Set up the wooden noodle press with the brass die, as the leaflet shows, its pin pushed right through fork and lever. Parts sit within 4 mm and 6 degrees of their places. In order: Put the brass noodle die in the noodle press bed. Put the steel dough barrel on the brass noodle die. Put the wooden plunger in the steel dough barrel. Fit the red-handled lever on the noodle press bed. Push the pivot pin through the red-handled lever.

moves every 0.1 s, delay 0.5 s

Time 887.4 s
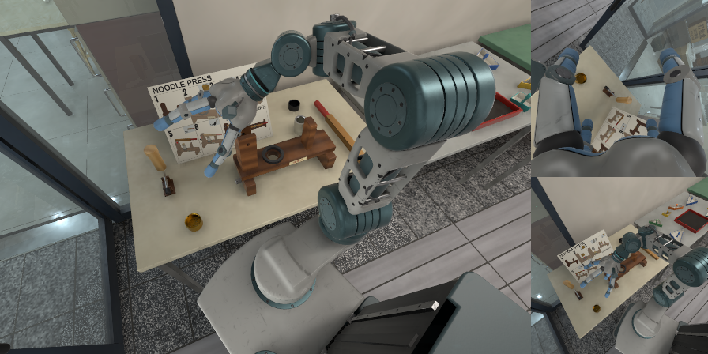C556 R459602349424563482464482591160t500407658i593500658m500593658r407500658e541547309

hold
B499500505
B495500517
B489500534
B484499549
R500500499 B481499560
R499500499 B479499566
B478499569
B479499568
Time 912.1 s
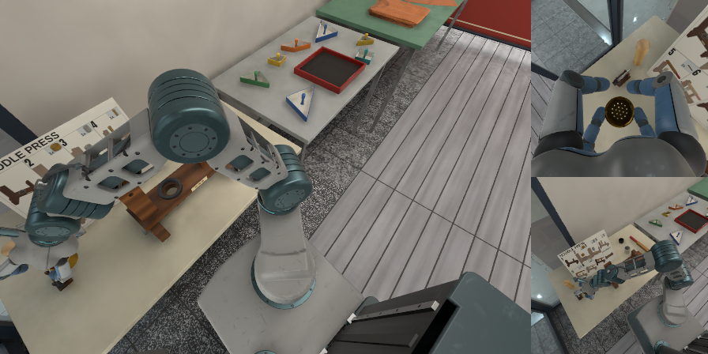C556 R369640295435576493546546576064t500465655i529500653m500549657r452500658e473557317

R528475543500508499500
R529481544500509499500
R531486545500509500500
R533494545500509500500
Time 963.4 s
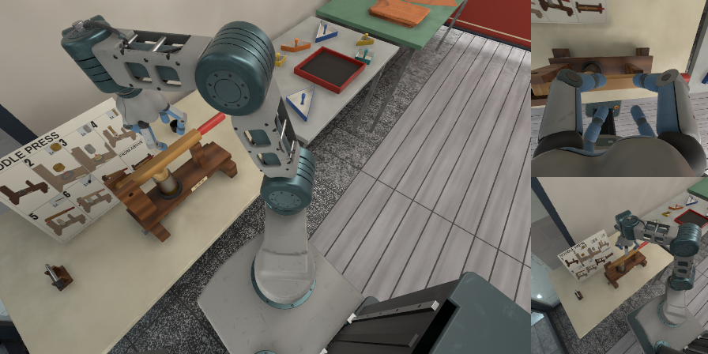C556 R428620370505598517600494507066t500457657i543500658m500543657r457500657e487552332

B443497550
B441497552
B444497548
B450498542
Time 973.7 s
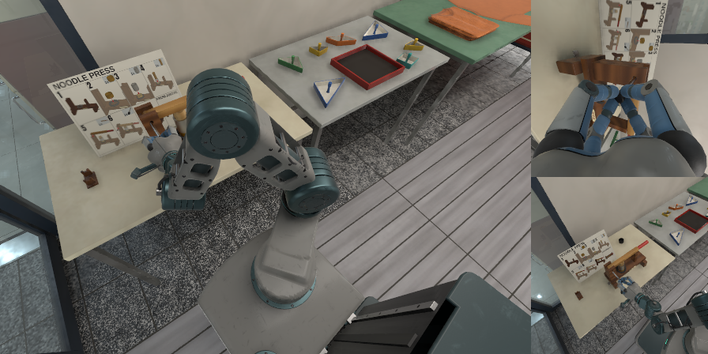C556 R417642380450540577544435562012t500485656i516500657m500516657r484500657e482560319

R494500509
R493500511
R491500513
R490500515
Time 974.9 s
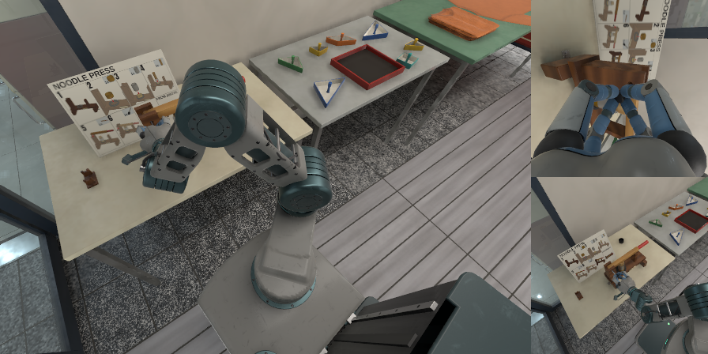C556 R410642391454543578545436562012t500485656i516500657m500516657r484500657e477561326

R499500502
hold
hold
Rt500512494i480500488m500479488r521500488
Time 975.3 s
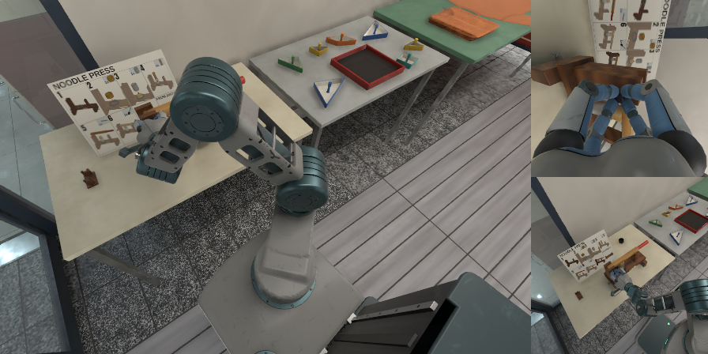C556 R406642397454543578546436562012t500485656i516500657m500516657r484500657e475562329

R499501501t500500499i499500500m500500499r499500500
R500501501t500498500i502500500m500502500r498500500
R501501499t500496500i504500500m500504500r496500500
R504500494t500489500i511500500m500510500r490500499
R509499487499500499500t500476500i526500500m500524500r476500499
R513494481498499499500t500480500i521500500m500520500r481500500
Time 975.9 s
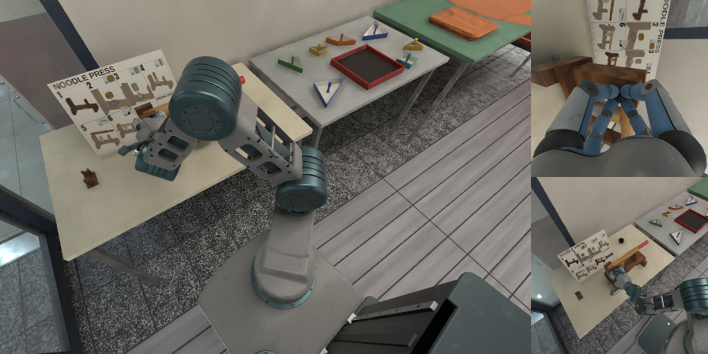C556 R406642398454543578545436562012t500485657i516500656m500517657r484500657e474562330

R514487480497498498500t500488500i513500500m500513500
R514475480495497496500m500503500
R514464480493495494500r499500500
R514460480492494493500
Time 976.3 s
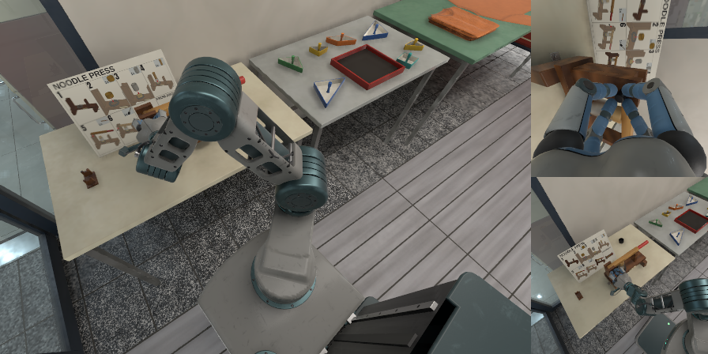C556 R406642397454543578545436562022t500480657i520500657m500521657r479500657e475562329

R513462482492495493500
R509470486493496495500
R506480491495497497500
R503490496
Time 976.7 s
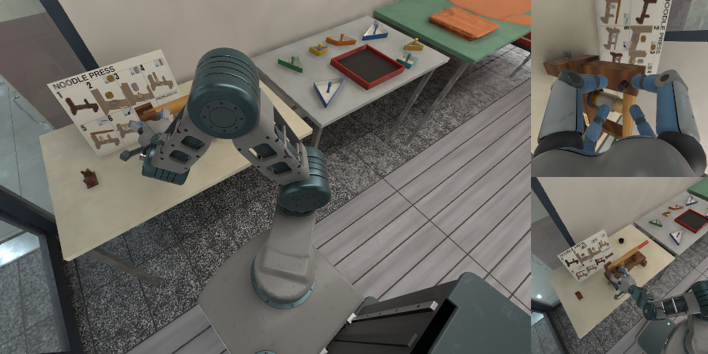C556 R412637388453548574542438566060t500461657i539500657m500540657r461500657e485556326

hold
hold
R500500500
hold
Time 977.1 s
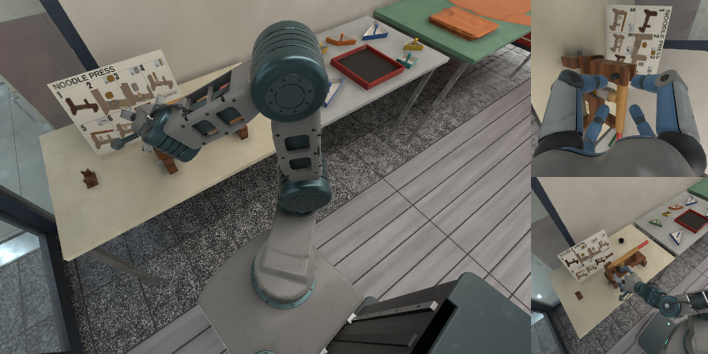C556 R417622381452559565531442575059t500461657i539500657m500539657r460500657e506548326

hold
R500501499
hold
hold
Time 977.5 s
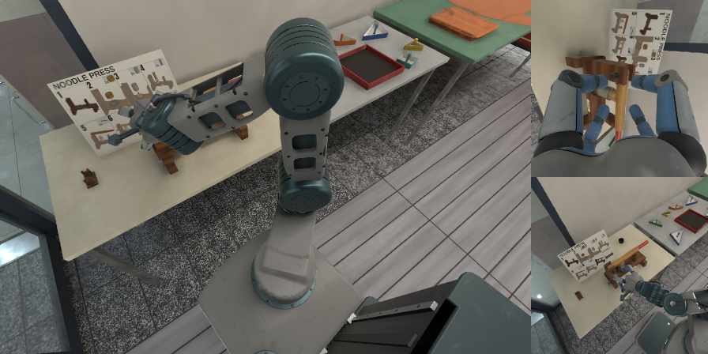C556 R418620379452561563530443577059t500461657i539500657m500539657r460500657e508548326

hold
hold
hold
hold
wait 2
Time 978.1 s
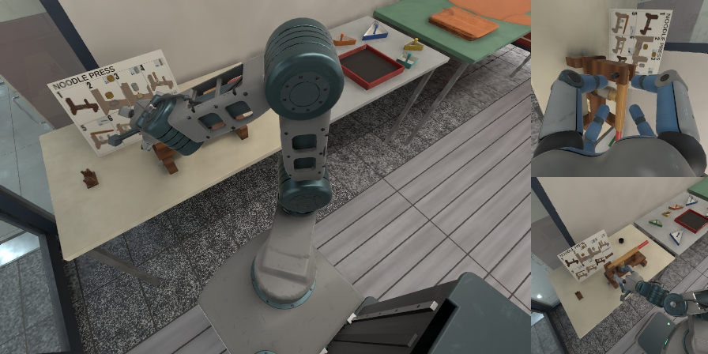C556 R418620379452561563530443577059t500461657i539500657m500539657r460500657e508548326

hold
hold
hold
hold
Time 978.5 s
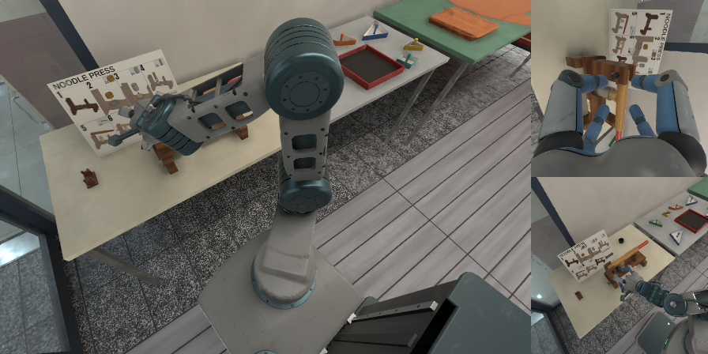C556 R418620379452561563530443577059t500461657i539500657m500539657r460500657e508548326

hold
hold
hold
hold
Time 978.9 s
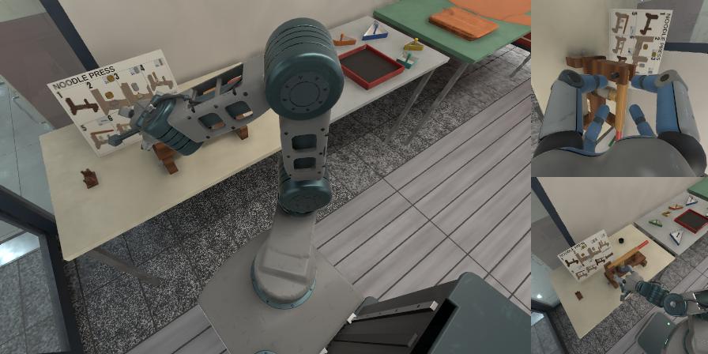C556 R418620379452561563530443577059t500461657i539500657m500539657r460500657e508548326

done
